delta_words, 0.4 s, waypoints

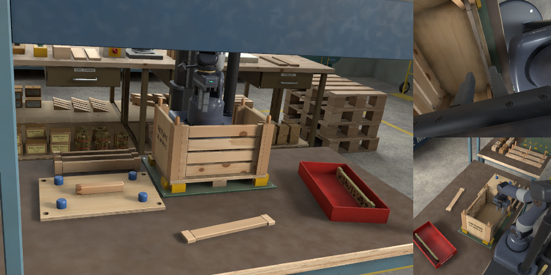R 28 429 1497, 0 100 0, -36 0 93, 28. Base. Camera 635, 3 34 94, 99 -10 0

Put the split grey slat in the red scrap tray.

R down 150 near 1 tipaway 0 B500500500
